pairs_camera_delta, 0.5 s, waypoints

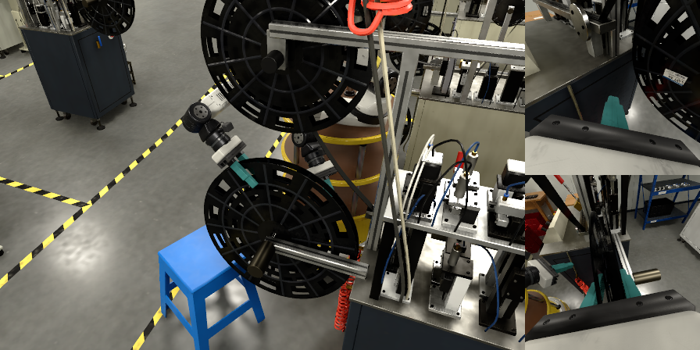R -19 14 1245, 69 72 7, -42 47 -77, 34. L 254 97 1427, 38 91 -19, -92 37 -10, 0. Camera 1810, -3 -79 -61

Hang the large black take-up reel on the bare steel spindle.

R: position x=+0 y=+0 z=-1 rotation rx=-0.7 ry=+0.4 rz=-0.7 grip=+55 | L: position x=+65 y=-46 z=-76 rotation rx=+0.9 ry=-2.8 rz=-1.2
